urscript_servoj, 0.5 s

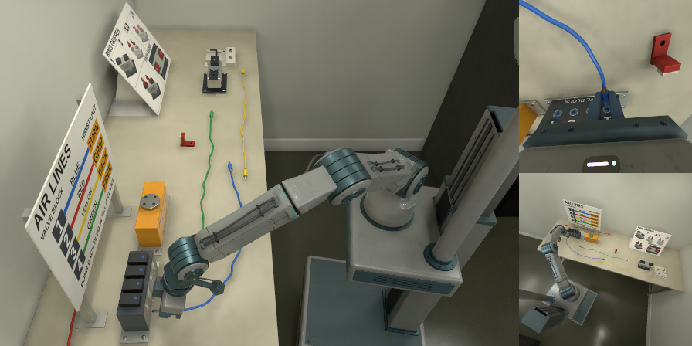R joints -54 52 -24 66 14 47 23, 616 443 58, 31 7 -95, -19 98 1, 14. Torso joints 480. Base. Camera 361 852 976, 8 -70 -71, -99 -15 4
servoj([-0.9387, 0.9159, -0.4212, 1.1587, 0.2434, 0.8253, 0.3940])
rq_move(224)
set_torso([0.480])
set_base([0.000, 0.000, 0.0000])

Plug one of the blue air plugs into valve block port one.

servoj([-0.9004, 0.9640, -0.4121, 1.0572, 0.2471, 0.8715, 0.3876])
rq_move(254)
